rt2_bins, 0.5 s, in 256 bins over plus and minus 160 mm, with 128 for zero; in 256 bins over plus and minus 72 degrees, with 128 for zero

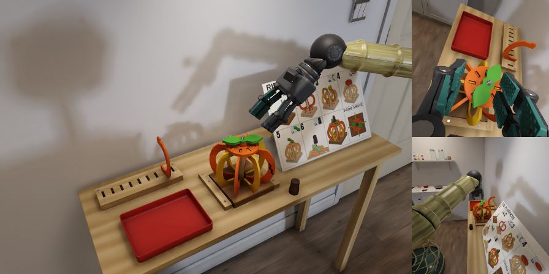R 732 -80 265, 21 68 -71, 98 -16 13, 50. Camera 194 457 730, 69 -44 -58, -56 -83 -3

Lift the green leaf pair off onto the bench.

0 154 141 115 139 138 99 141
